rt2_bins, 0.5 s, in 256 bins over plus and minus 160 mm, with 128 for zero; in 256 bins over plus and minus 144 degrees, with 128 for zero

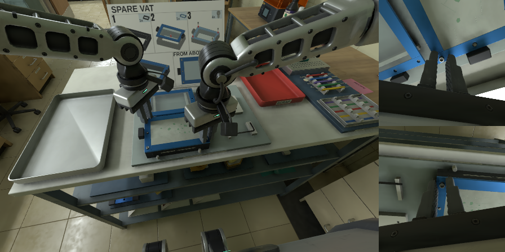R 355 -102 64, 0 0 -100, -32 95 0, 14. L 457 62 64, 0 0 -100, -80 60 0, 14. Base. Head -10 50. Camera 116 -13 412, 63 -11 -77, -17 -99 0

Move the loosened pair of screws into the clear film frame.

0 128 128 128 128 128 70 222 128 128 128 128 128 71 223 128 128 128 128 128
